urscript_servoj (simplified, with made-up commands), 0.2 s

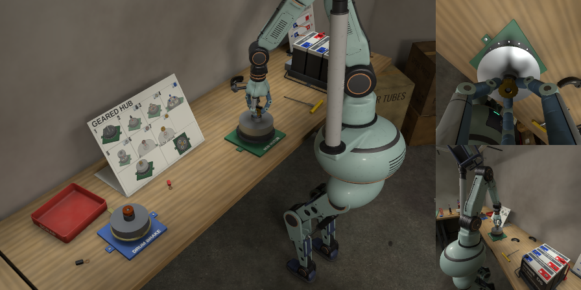R joints -38 12 132 -9 31 108, 256 214 135, -2 0 -100, 45 -89 0, 28, tips 0 -22 146, 19 11 146, -19 11 146. Torso joints 278. Base. Camera -687 1299 1133, 57 -53 -63, -69 -73 -1
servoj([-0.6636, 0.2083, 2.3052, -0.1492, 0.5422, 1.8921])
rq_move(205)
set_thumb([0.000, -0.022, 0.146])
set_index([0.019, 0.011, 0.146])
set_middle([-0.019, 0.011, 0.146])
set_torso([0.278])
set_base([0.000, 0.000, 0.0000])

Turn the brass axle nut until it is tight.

servoj([-0.6650, 0.2112, 2.3010, -0.1510, 0.5489, 2.3400])
rq_move(232)
set_thumb([0.000, -0.013, 0.142])
set_index([0.007, 0.005, 0.140])
set_middle([-0.008, 0.003, 0.141])
